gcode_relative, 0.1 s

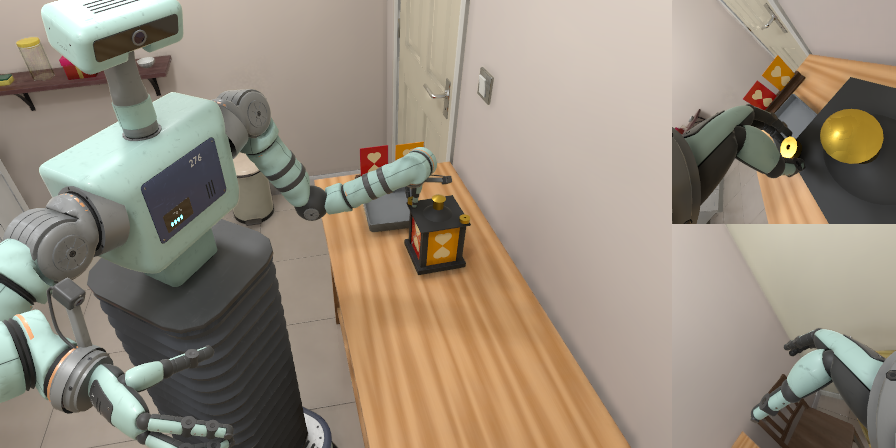R 447 -341 581, 61 74 -27, 77 -63 0, 81, tips 13 -10 103, 18 89 104, 3 90 105. L 309 543 179, 0 0 -100, 56 -83 0, 33, tips 13 -16 105, 20 -62 105, 5 -62 105. Base. Camera 709 -502 1008, -41 65 -63, 87 49 -6

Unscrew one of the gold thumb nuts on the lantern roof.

T2 G91 G1 X-0.2 Y0.4 Z0.3 A0.0 B0.0 C-11.3 S33.7
